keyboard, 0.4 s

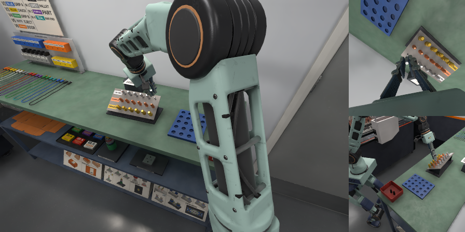R -104 396 623, 15 87 48, -78 40 -49, 12. Base. Camera 562, 0 66 75, 100 0 0

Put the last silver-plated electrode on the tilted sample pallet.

> a6 f7 w3 x12
